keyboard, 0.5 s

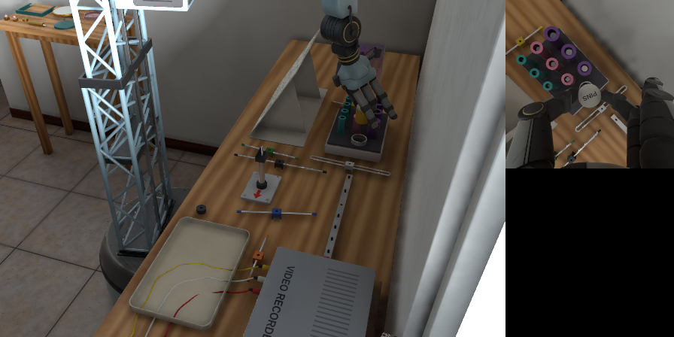R 336 754 1300, 37 92 13, 43 -4 -90, 37, tips 0 -32 175, 30 103 174, 0 29 177, -30 95 176. Camera 937, 0 61 79, 100 0 0

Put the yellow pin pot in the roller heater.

> d2 f11 w2 x15
